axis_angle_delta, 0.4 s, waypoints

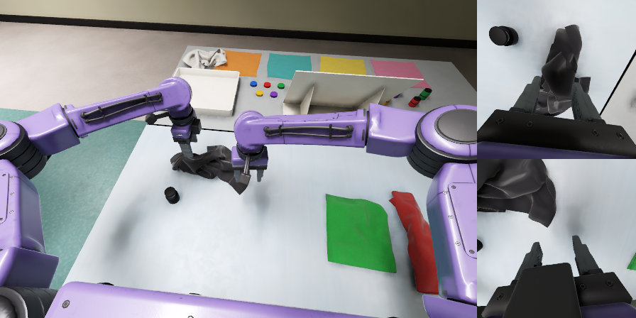R 460 11 119, 0 0 -100, 12 -99 0, 55. L 546 209 137, 0 0 -100, 100 0 0, 54. Base. Head 6 54. Camera 123 7 683, 58 6 -81, 10 -100 0

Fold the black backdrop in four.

right position: 0.8 1.8 -2.2; rotation: -0.01 -0.02 -1.00 18.5
left position: 4.0 -1.3 -1.6; rotation: 0.00 0.00 -1.00 28.3
base: 0.0 0.0 0.0
